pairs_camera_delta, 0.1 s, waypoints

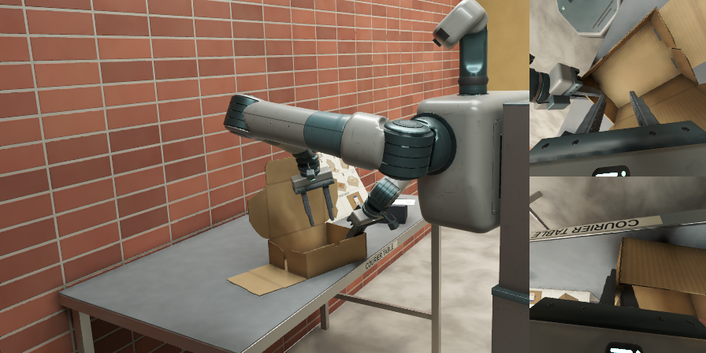R 284 225 1794, -33 67 66, -80 17 -58, 9. L 186 139 1724, 25 90 35, -96 28 -5, 56. Base. Camera 624, -6 -98 -20

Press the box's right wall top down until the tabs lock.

R: position x=+0 y=+1 z=+0 rotation rx=-0.1 ry=-0.1 rz=-0.1 grip=-1 | L: position x=+15 y=+1 z=+33 rotation rx=+0.0 ry=-12.1 rz=-6.0 | base forward=+0 left=+0 turn_left=+0.0
